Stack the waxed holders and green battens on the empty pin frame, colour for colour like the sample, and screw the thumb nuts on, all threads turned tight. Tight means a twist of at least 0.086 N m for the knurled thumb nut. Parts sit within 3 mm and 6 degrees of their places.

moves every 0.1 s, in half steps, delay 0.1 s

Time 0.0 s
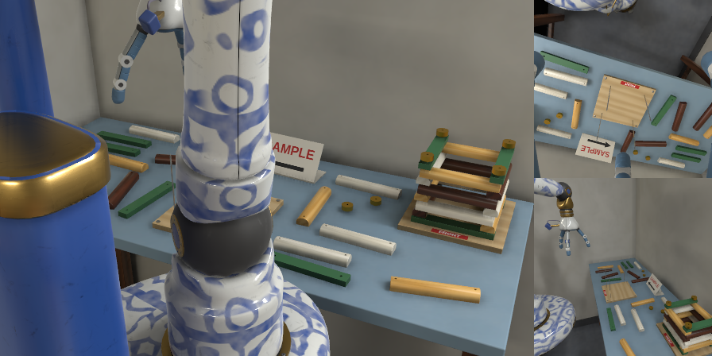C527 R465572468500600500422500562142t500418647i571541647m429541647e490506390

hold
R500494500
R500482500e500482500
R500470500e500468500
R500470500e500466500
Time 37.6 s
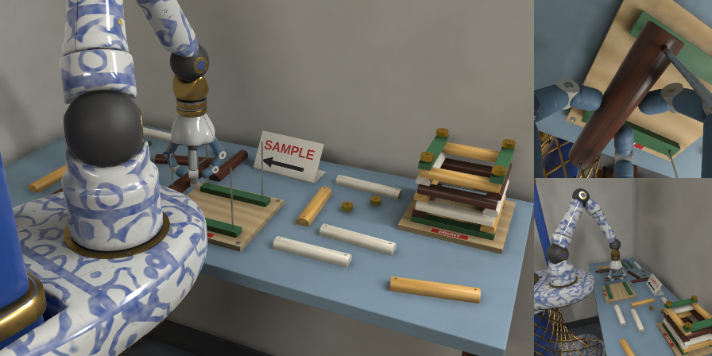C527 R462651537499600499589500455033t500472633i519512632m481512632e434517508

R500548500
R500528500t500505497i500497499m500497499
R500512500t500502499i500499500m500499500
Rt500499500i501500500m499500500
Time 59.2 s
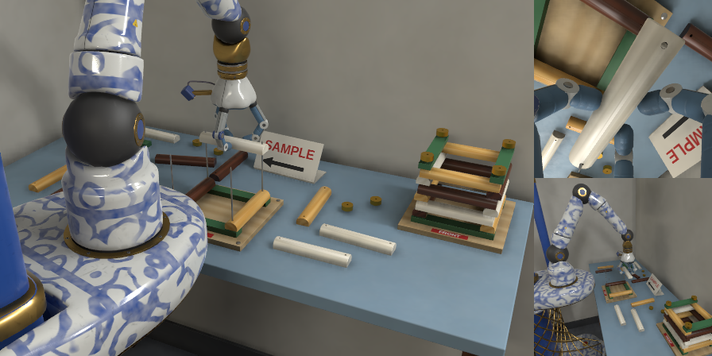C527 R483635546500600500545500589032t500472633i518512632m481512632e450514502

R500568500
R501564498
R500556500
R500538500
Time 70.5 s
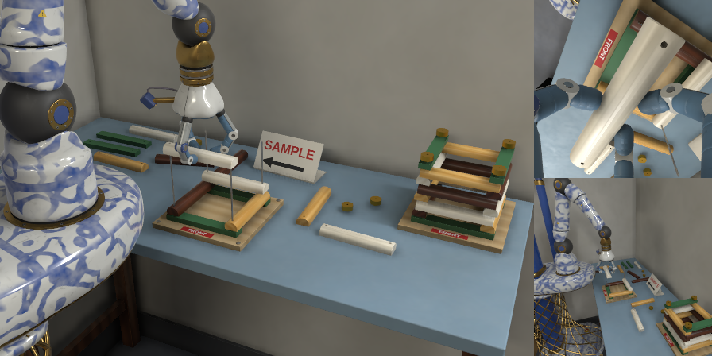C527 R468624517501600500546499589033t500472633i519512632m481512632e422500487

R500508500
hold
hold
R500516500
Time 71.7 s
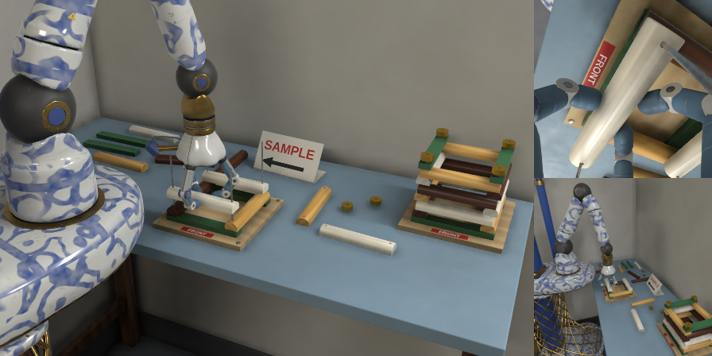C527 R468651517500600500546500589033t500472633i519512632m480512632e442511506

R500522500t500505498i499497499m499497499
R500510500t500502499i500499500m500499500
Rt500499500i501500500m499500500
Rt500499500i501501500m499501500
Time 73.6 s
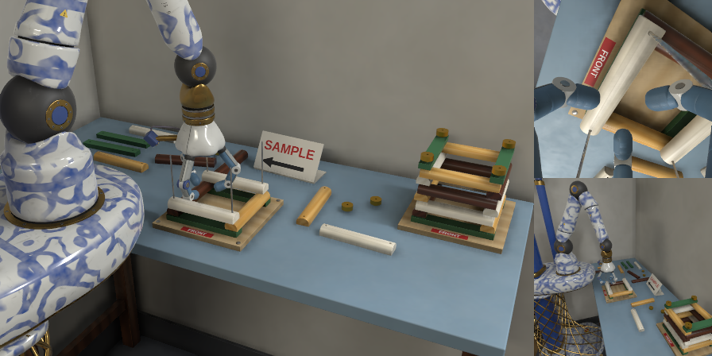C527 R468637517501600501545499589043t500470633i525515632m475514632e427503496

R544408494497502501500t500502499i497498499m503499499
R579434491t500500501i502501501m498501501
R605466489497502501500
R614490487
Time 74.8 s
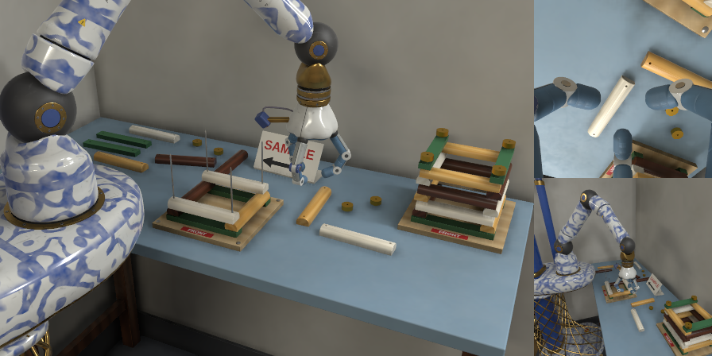C527 R524636509499600500549501587043t500470633i526515633m474514633e463524506

R580576489501502498500
R566574491
R542564495
R518548497
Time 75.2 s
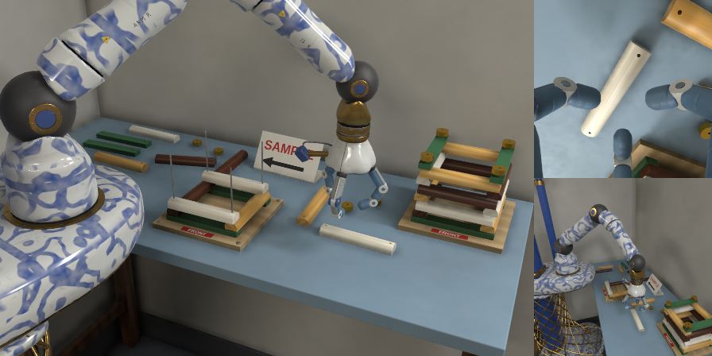C527 R539651507498600500549501587043t500470633i526515633m474514633e476540506

R504526501
hold
hold
hold
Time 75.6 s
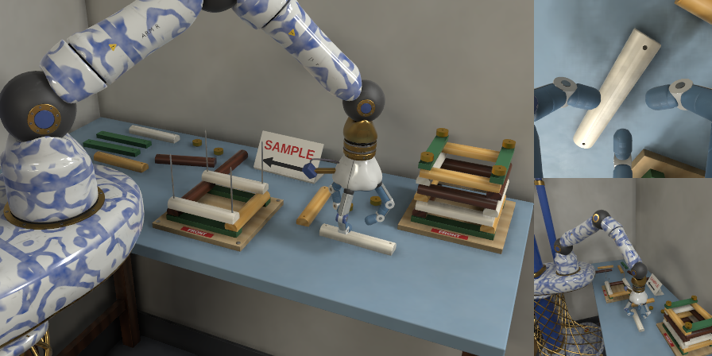C527 R541656507499600500550500587043t500470633i526515633m474514633e477542506

R506518494
R514538490
R513542492
R506532496
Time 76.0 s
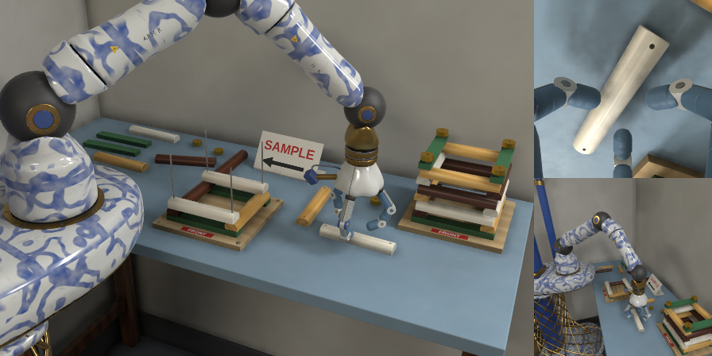C527 R542661505499600500550500587043t500470633i526515633m474514633e481547505

R501518498
hold
hold
Rt500506500i496498500m504498500
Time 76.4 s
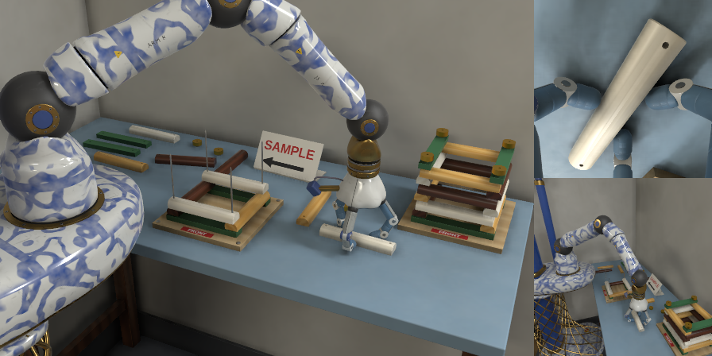C527 R543664505500600500550500587043t500470633i526515632m475514632e481548505

hold
Rt500502500i496498500m504498500
Rt500499500i496497500m499500500
Ri496497500
R500502500i496497500
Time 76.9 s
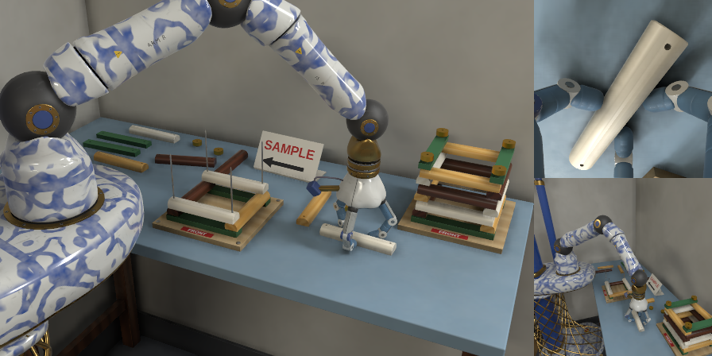C527 R543664505500600500550500587037t500472633i522514633m477514632e481548505

Ri496497500
Rt500502499i499498499m502498499
Rt500505498i497497498m505497498
Ri497497497m506496497
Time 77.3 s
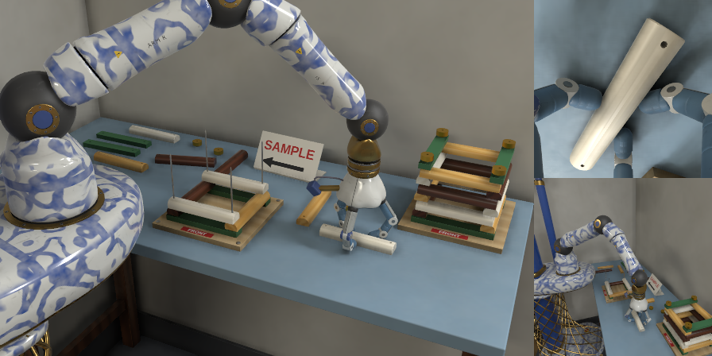C527 R543664505500600500550500587036t500472633i519512633m476514632e481548505

R500492500t500505498i496496497
R500476500m502497499
R497450501500502500500t500505498i497496498e482470504
R493422502500506500500e470454507
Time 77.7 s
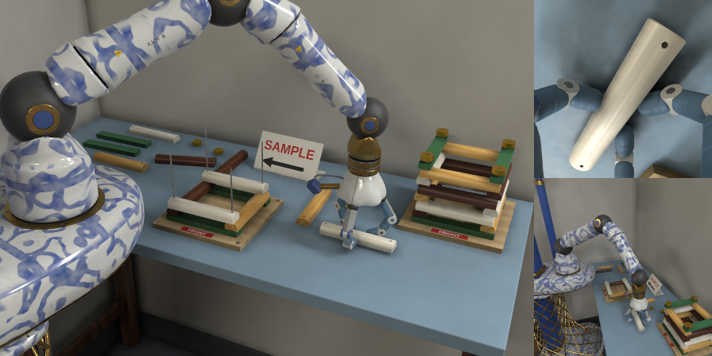C527 R543661505500600500550500587032t500473632i518512631m480513631e479545505

R473406512500526500500
R443406525500558500500m501496499
R420412537499580502500i499495499
R411416540499590502500
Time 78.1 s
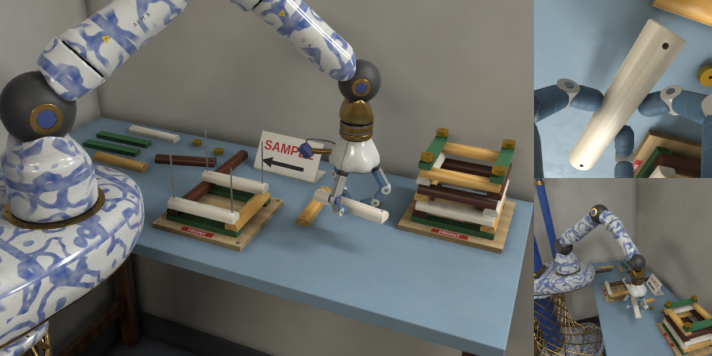C527 R535642509501600501572499569032t500473632i517513631m480513631e466529510

R408418541499594502500
R408416541499594504500
R411428540499592504500e403454518
R413448540499590502500e408464516
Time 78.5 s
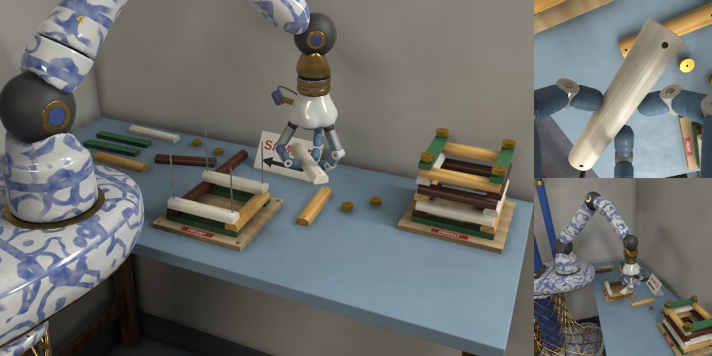C527 R516624518501600501600499508032t500472633i518512632m480513631e444516514

R425470534499576502500
R448488523499552504500
R470498513499532504500i500494499m500496500
R485500508499516502500
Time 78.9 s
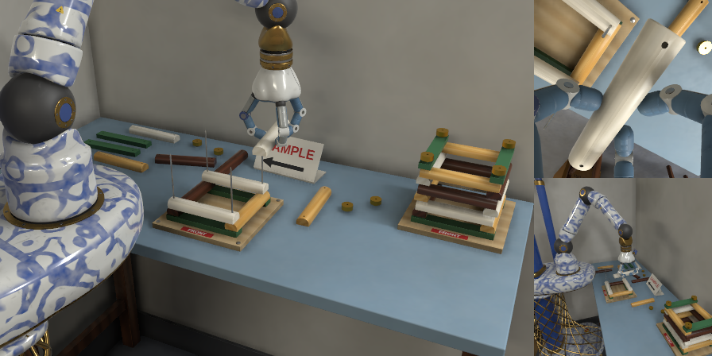C527 R502619524500600500592500460032t500472633i518512632m480513631e433512516

R492498504500506500500
hold
R500500500499500502500
hold
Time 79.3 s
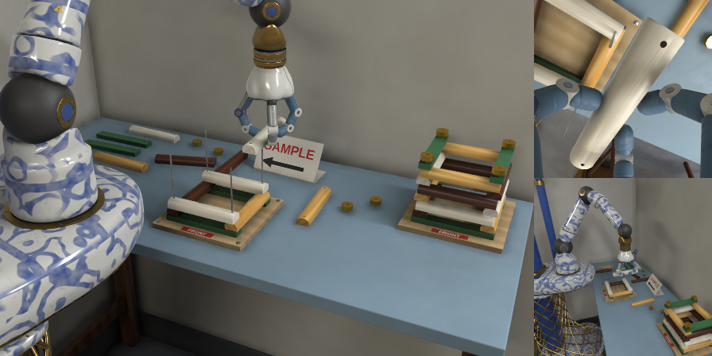C527 R501619525500600500590500456032t500472633i518512632m480512632e432512516

R500500500500500500500
hold
hold
R485504495500502500500
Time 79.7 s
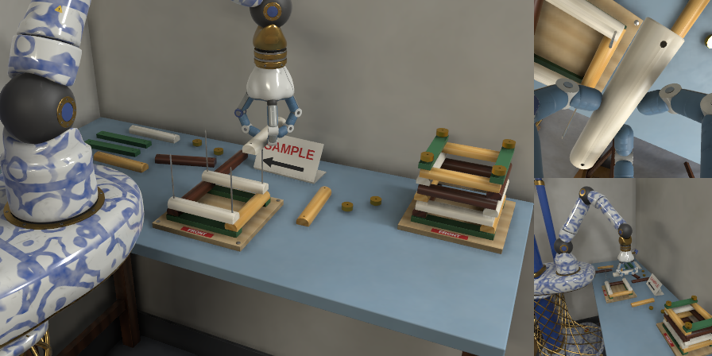C527 R501619525500600500590500456032t500472633i518512632m480512632e432512516

R468510487
R460514482498504499500
R460516482498504499500
R474518489
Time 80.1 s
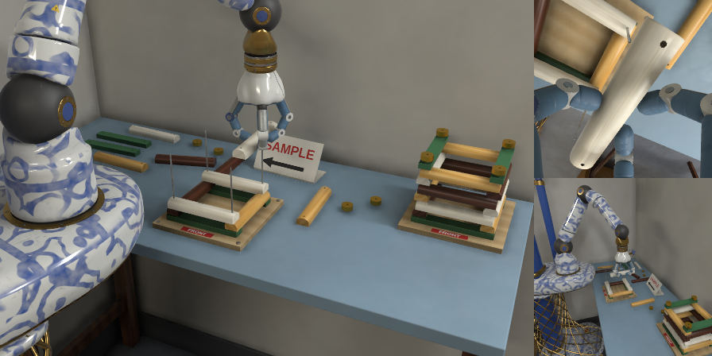C527 R495621523500600500589500454032t500472633i518512632m480512632e429510514

R491520495
R500518500
R500514500
R498508499
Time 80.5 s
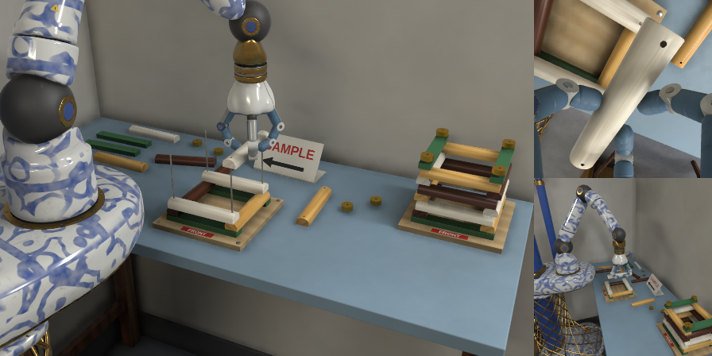C527 R492625521500600499589499453032t500472633i518512632m480512632e429510514

hold
hold
hold
R500518500
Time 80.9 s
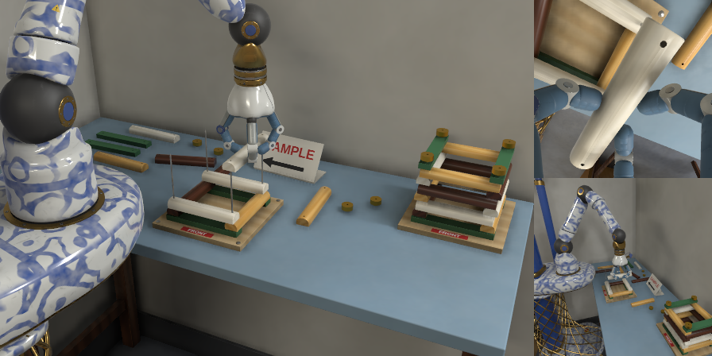C527 R492626521500600499589499454032t500472633i518512632m480512632e429511514

R500540500
R502562501
R500572500
R500572500
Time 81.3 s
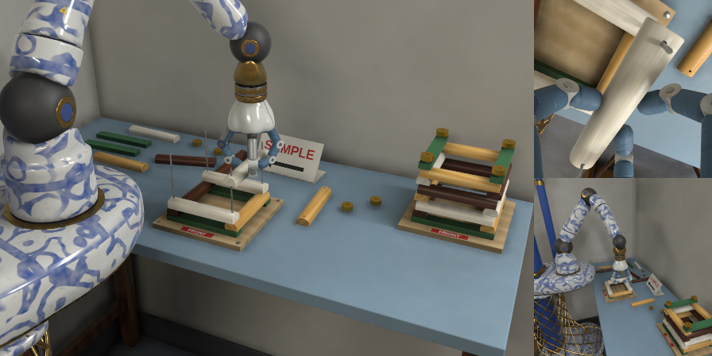C527 R492636521500600499589499454032t500472633i518512632m480512632e433514518

R501564498
R501546498
R500530500t500505498i499496499m499497499
Rt500502500i500499500m500499500
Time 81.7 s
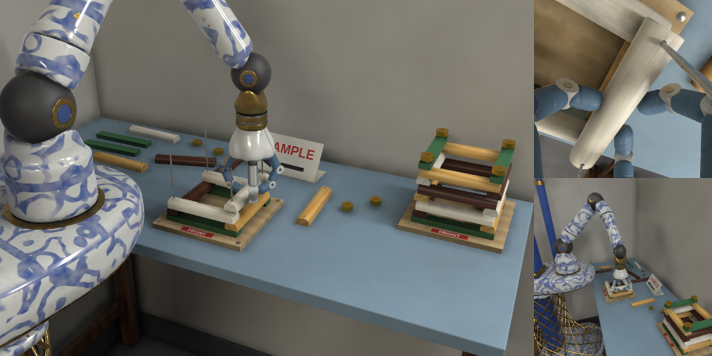C527 R492649521500600499589499454032t500472633i518511632m480512632e442521523

R500502500t500499500i501500500m499500500
Rt500499500i501501500m499501500
Rt500498500i502501500m498501500
Rt500498500i503501500m497501500
Rt500495501i507503500m494503500
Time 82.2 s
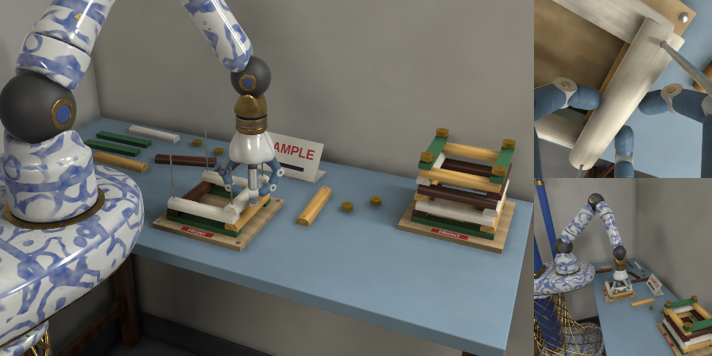C527 R492649521500600499589499454036t500470633i519513632m479514632e442521523

Rt500496501i507503500
Rt500499499i506503500
Rt500502499m498501501
hold
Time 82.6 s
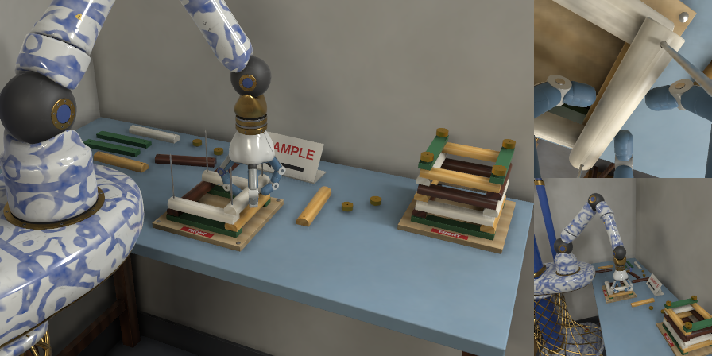C527 R492649521500600499589499454047t500466634i526516632m474516632e442521523

hold
R500480500i499499500m501499500
R500456500t500503499i496497498m504497498e469480492
R498426499t500500501i499499500m501499500e453466482
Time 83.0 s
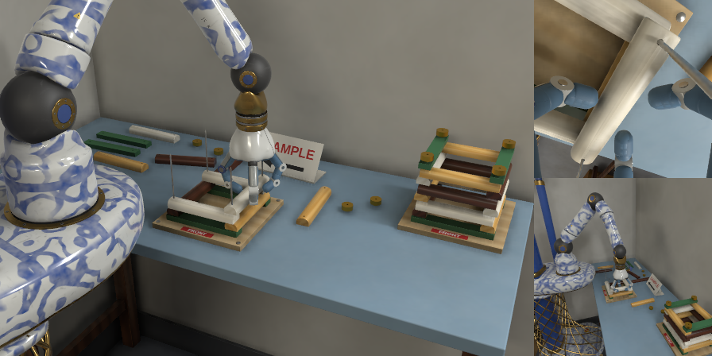C527 R492645521501600500589499454045t500469633i526515632m474516632e439519522

R497406501t500502499i497498499m503498499
R488394511500494500500t500500501i500500501m499500501
R473398523498486499500t500500499i499499500m501499500
R447430546497472501500t500502499i496498499m504497499
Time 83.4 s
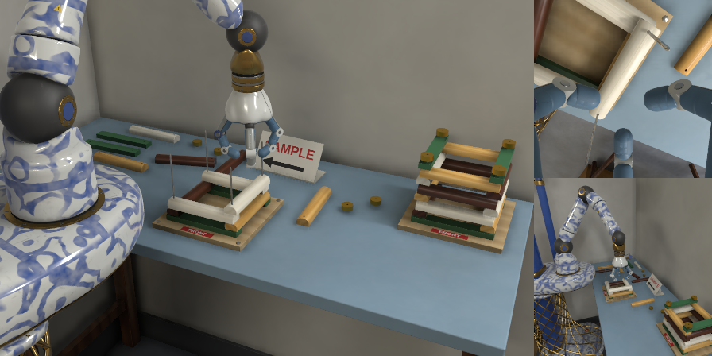C527 R489624524501600500591499458042t500470633i525514632m475514632e426509512

R425466566499460502500t500501500i501500501m499500501
R413488578499452502500i502501501m498501501
R408498579499450502500
R409500577499452502500
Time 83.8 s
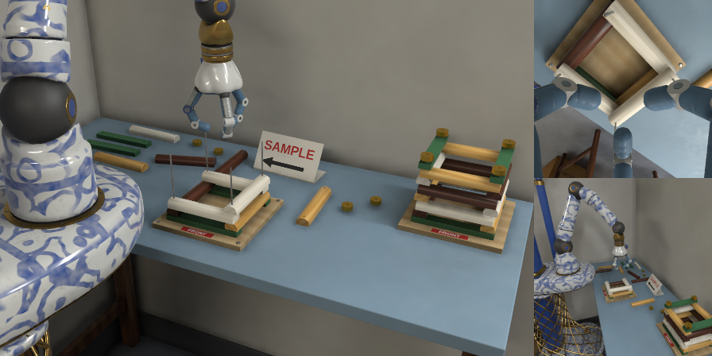C527 R472619539501600500599499490042t500471633i525514632m475514633e417505507

R408502579499452502500
R408506579501452503500e468506515
R411514578501452503500
R414530575502454501500
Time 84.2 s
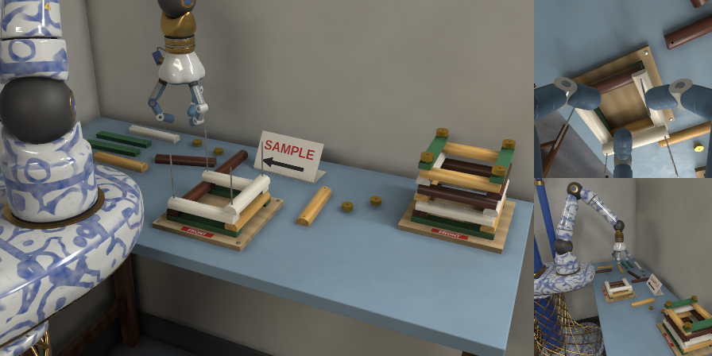C527 R455620554501600499598500521043t500471633i526515633m474514633e411505508

R418546570502456501500
R420554570501456503500
R422554571501458503500
R422556571502458501500
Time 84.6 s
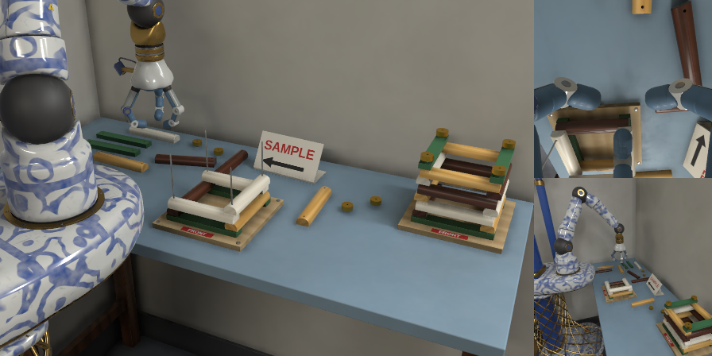C527 R435632572501600499584500555043t500471633i526515633m474515633e404513521

R420556568502458501500
R420556570503456503500
R422556569503458503500
R430558563502462501500e472554552
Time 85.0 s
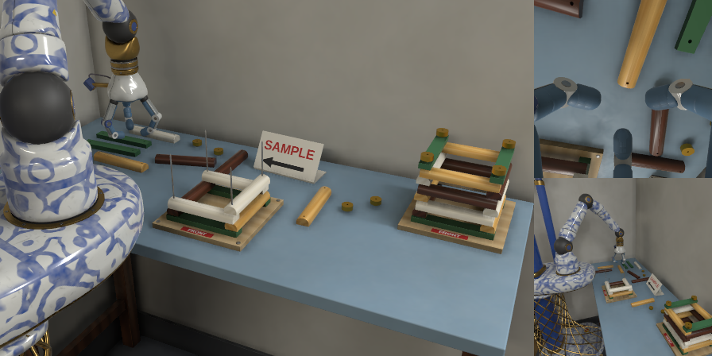C527 R420642585500600499565501576043t500471633i526515633m474515633e400520530

R440560554502468501500e474556546
R461556534502480501500
R484544516504490501500
R499524504
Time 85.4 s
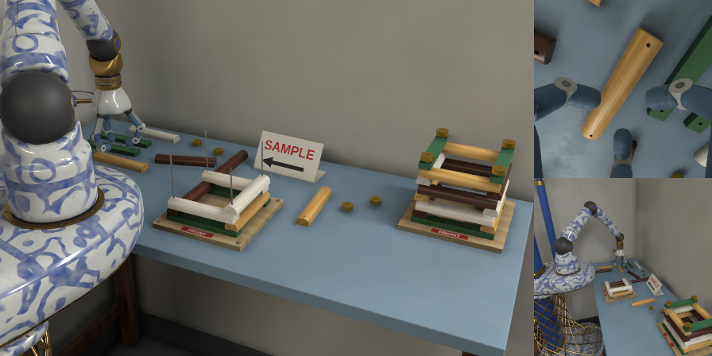C527 R409655595501600499548500588043t500471633i526515633m474515633e395532541

R502508501501500503500
hold
hold
R509518497
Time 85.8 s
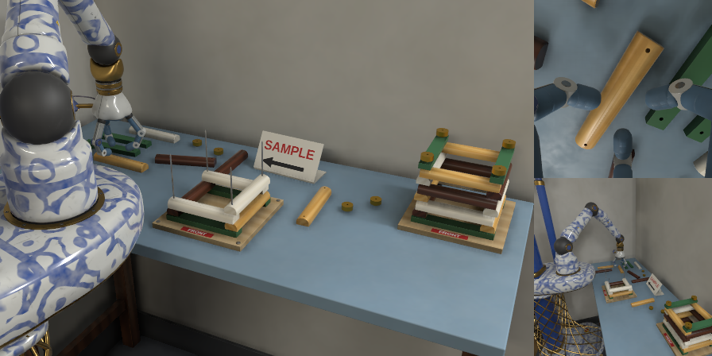C527 R409656595499600500548500588043t500471633i526515633m474515633e396533541

R517536493
R516540495
R508532496
R503518497
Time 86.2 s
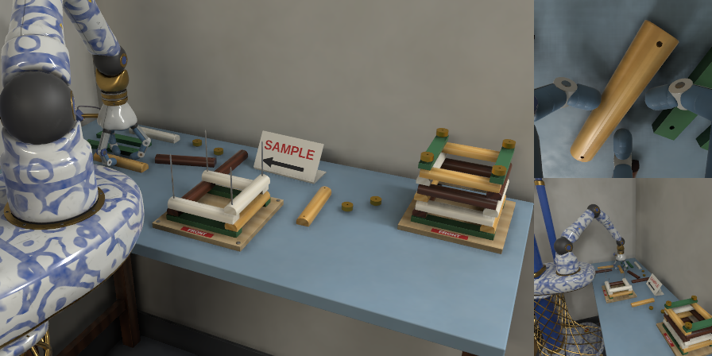C527 R411664594499600500548501588043t500471633i526515633m474515633e398537545

R500506500
R500502500
hold
Rt500504500i498499500m502499500
Rt500506500i496498500m504498500
Rt500501500
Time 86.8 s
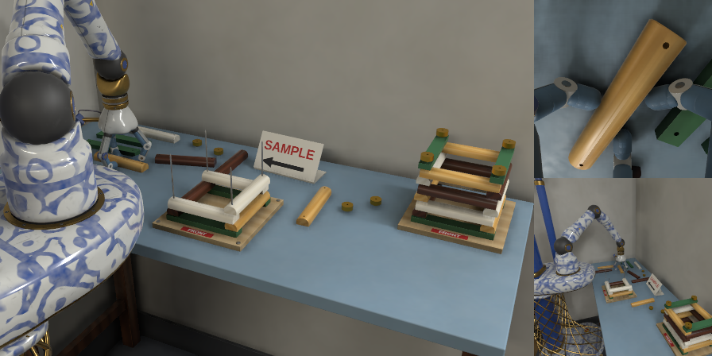C527 R412664594500600500548500588041t500472633i525514632m475514632e398537545

Ri496497500m499500500
Ri496497500
Ri496497500m498501500
Ri496497500
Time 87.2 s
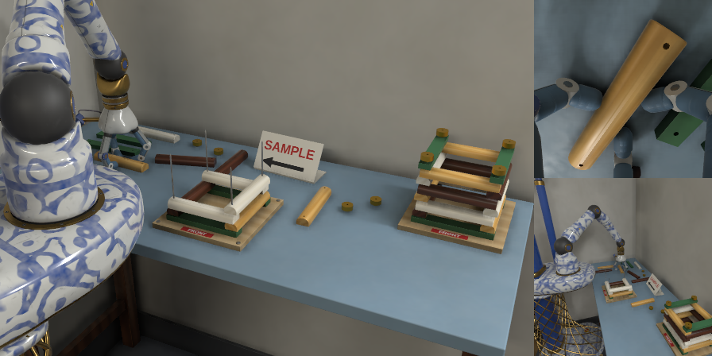C527 R412664594499600500548500588038t500472633i521513633m476514632e398537545

Rt500502499i499498499m503499499
Rt500505498i497497498m506497498
Ri496497497m506496498
R500498500t500506498
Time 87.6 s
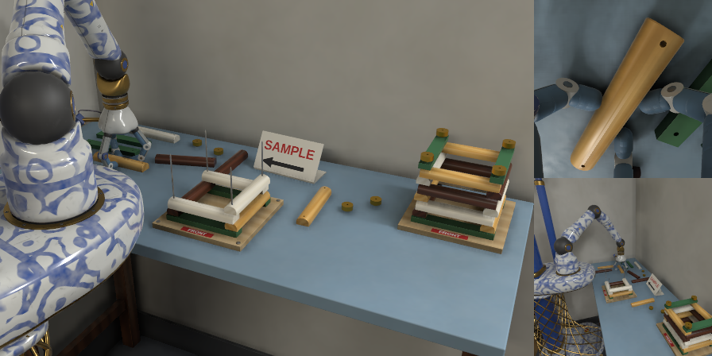C527 R411664594499600500548500588035t500472632i519512632m479514631e398537545

R500486500i496496498m502497499
R500468500i498495498m501497499
R501444496500498500500t500505498
R508426490500492500500
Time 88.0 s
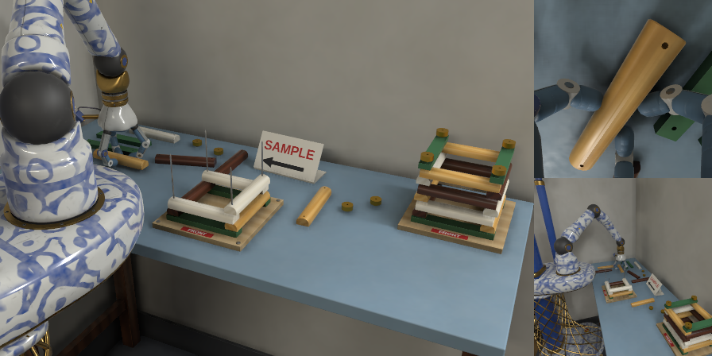C527 R411660594499600500548500588032t500473633i518513632m480513631e398533542

R525424464500472500500
R542430436498450499500
R553438418498438499500
R557444411498432499500
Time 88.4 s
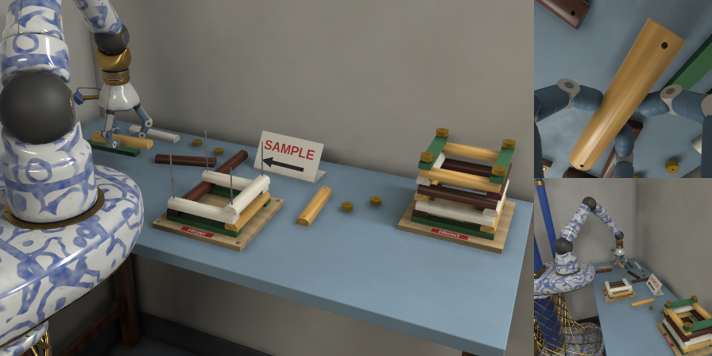C527 R418644584500600501524500597032t500473633i518513632m480513631e405519529

R557448411498432499500i499494498m500496499
R557446411498430499500
R558446410498430499500
R557448411498432499500
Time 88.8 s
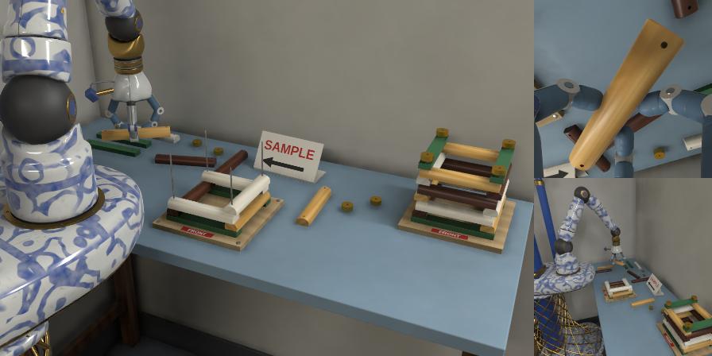C527 R429633565500600501473499596032t500472633i518512632m480513631e414507511

R557448411498430499500
R557450411498430499500
R557460411496432499500
R552474420496438499500
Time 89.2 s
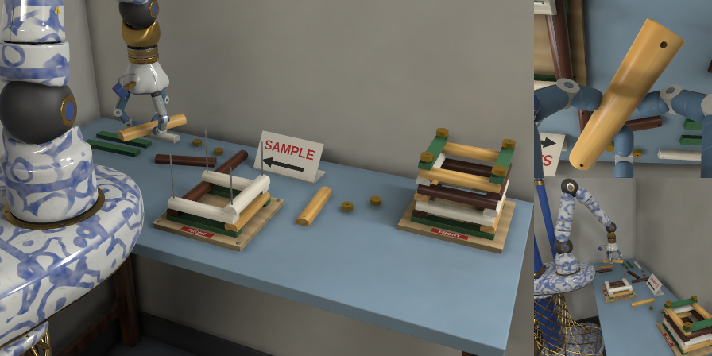C527 R441622546500600501430499571033t500472633i518512632m480513631e417501492

R540486442498454499500i500494499m499496500
R525494462498470499500
R513500479498482499500
R508500490498492499500
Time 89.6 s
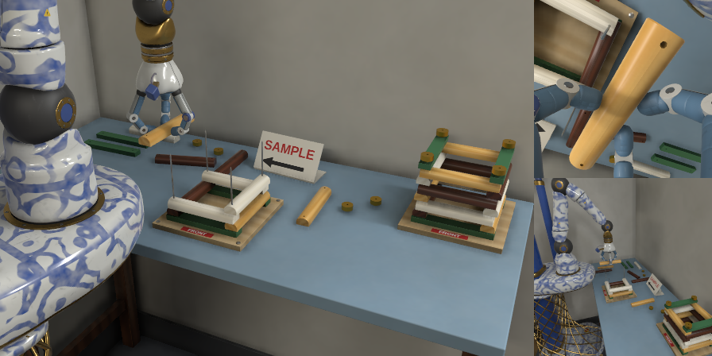C527 R449619535500600501411499546033t500472633i518512632m479513632e416500485

R504500495
R503500499498500499500
hold
R500500500
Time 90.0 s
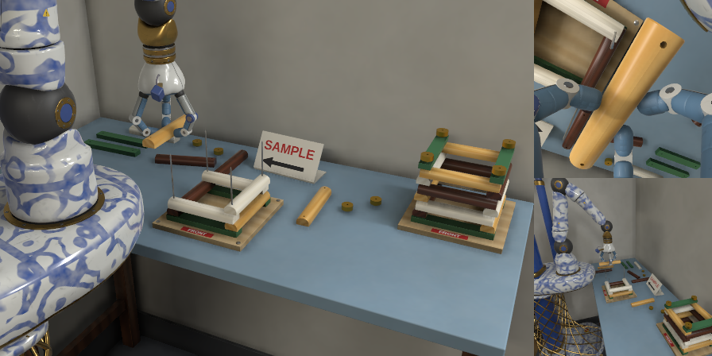C527 R449619534500600500410500545033t500472633i518512632m479513632e417500486

hold
hold
R515502507
R530508512
R539512517500502500500
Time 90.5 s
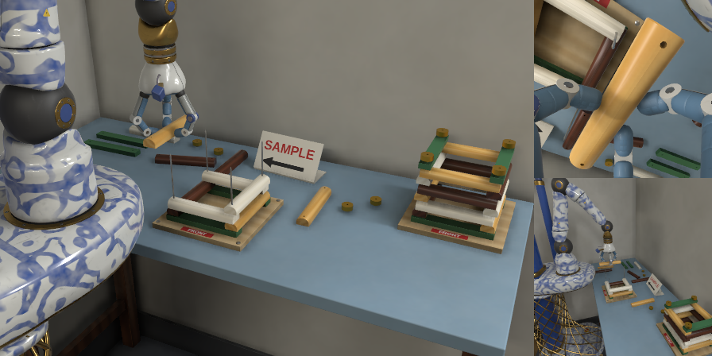C527 R450619534500600500410500545033t500472633i518512632m479513632e417500486

R537514516500504500500
R524516510
R509518503
R502518501
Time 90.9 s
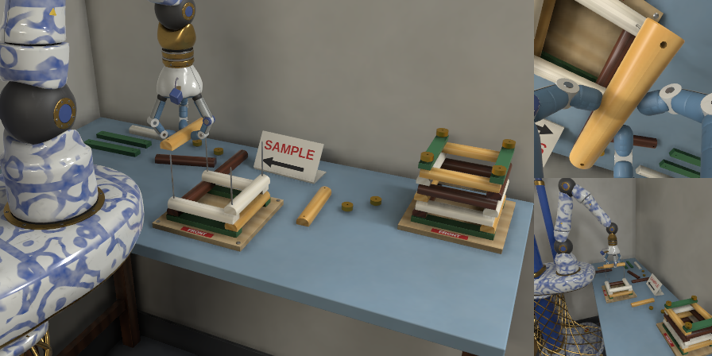C527 R458623537500600499411500546033t500472633i518512632m479513632e422502495

R500514500
R500508500
hold
hold
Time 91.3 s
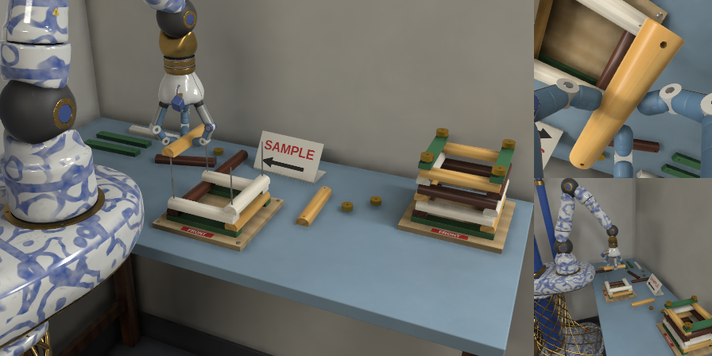C527 R458626537500600499411500546033t500472633i518512632m479513632e423502496

R500518500e502504520
R500540500
R500560500
R501572498
